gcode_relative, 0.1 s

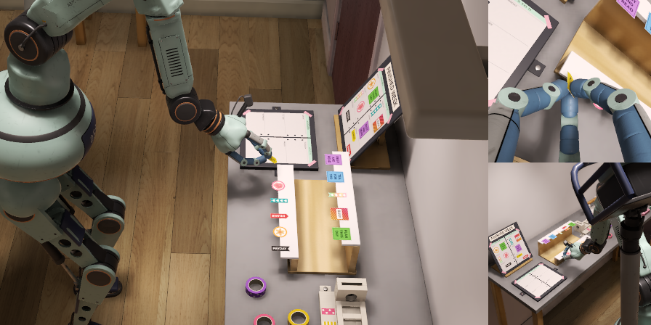R 510 -152 103, 76 4 -65, 10 -99 5, 2, tips 0 -9 146, 8 4 147, -7 4 146. Base. Camera 421 -1556 1467, 2 71 -70, 100 0 4

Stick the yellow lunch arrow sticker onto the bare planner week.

G91 G1 X-1.0 Y4.8 Z1.4 A2.5 B2.2 C-1.6 S0.0
